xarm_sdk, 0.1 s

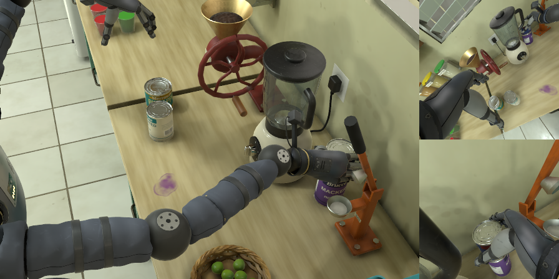R 876 -83 168, 63 53 -57, 71 -69 13, 96, tips 15 -10 124, 21 104 125, 4 103 125, -13 102 122, -28 100 105. L 450 276 370, 0 0 -100, -100 0 0, 96, tips 15 12 123, 21 -106 124, 4 -106 125, -13 -107 122, -28 -104 102. Camera 302 -777 1076, 23 66 -71, 95 -32 0
right.set_servo_cartesian([876.0, -82.9, 168.3, 167.5, -54.3, 55.7])
right.set_gripper_position(850)
right.move_thumb(15.0, -9.6, 123.8)
right.move_index(20.8, 103.6, 124.9)
right.move_middle(3.6, 102.5, 125.3)
right.move_ring(-13.1, 102.2, 121.9)
right.move_little(-27.7, 100.1, 104.6)
left.set_servo_cartesian([450.2, 275.8, 370.3, 180.0, 0.0, -90.0])
left.set_gripper_position(850)
left.move_thumb(15.1, 12.0, 123.1)
left.move_index(21.1, -105.7, 124.2)
left.move_middle(4.0, -106.2, 125.3)
left.move_ring(-12.5, -106.9, 121.5)
left.move_little(-28.1, -104.4, 102.2)

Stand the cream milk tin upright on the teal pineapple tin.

right.set_servo_cartesian([876.1, -82.6, 168.3, 167.5, -54.3, 55.7])
right.move_thumb(15.3, -9.0, 123.6)
right.move_index(20.7, 102.0, 125.1)
right.move_middle(3.6, 102.2, 125.3)
right.move_ring(-13.0, 102.5, 121.8)
right.move_little(-27.8, 101.2, 103.8)
left.set_servo_cartesian([449.9, 275.6, 370.6, 180.0, 0.0, -90.0])
